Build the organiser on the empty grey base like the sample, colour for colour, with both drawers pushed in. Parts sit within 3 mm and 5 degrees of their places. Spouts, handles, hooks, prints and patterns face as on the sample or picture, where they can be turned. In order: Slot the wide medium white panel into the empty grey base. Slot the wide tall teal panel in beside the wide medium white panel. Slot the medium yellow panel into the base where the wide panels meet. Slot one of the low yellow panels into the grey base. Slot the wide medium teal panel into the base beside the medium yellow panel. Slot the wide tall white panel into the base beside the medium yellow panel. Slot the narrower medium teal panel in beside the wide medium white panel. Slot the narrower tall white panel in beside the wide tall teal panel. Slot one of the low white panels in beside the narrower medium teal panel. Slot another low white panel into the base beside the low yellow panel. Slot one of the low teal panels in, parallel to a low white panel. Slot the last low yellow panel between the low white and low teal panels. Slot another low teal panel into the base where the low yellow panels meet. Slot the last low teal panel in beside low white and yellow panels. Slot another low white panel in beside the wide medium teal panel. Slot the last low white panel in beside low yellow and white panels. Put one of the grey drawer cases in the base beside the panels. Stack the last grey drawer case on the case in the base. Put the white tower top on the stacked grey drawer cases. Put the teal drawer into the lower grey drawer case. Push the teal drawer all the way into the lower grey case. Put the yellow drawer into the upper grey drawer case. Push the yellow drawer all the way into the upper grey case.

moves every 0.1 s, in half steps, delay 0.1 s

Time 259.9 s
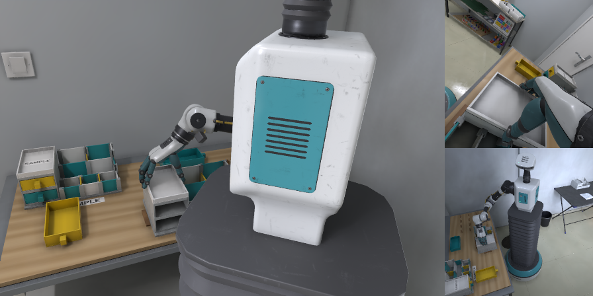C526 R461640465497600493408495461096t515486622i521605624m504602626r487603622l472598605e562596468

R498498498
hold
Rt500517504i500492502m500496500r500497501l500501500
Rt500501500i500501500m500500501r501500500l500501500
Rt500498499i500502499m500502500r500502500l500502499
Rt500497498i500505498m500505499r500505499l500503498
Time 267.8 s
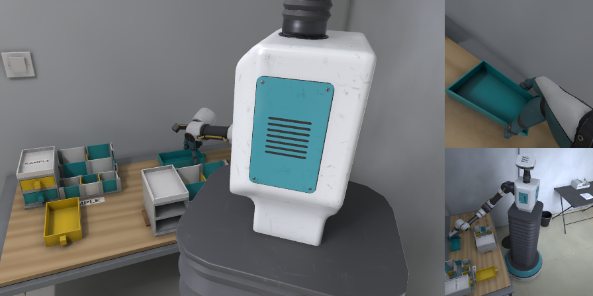C526 R474663554499600500461500592093t515493624i523602625m506599625r490540563l479540556e535598471

Rt500518503r500500497l500500498
R500490498
R500472498r500501497l500501498
R504450498500502500500
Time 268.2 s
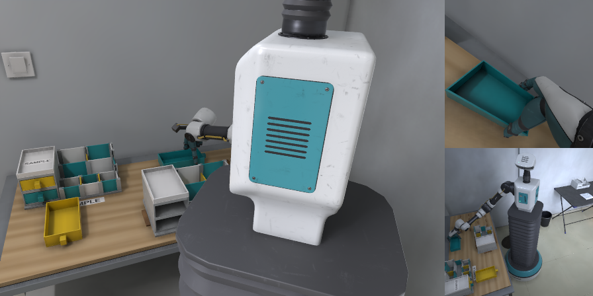C526 R474663555499600500461500592093t515493624i524602625m506599625r490540559l479540553e536598471

R512432501500508502500
R526422504500518506500i499492502r500501499l500501498
R543416513499528510500
R555414520499536512500
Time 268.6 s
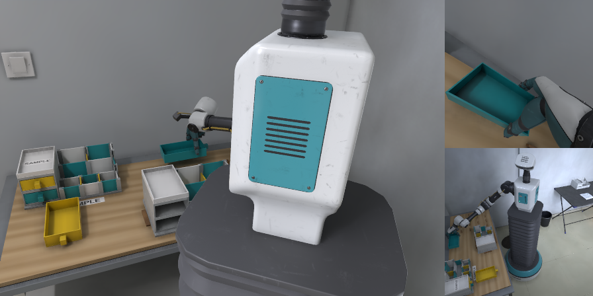C526 R477651556497600500468499595093t515493624i524602626m506599625r490541557l478541551e543594475

R558414528499538512500r500501499
R554414532497536512500
R550414534497536512500
R538426529499530510500
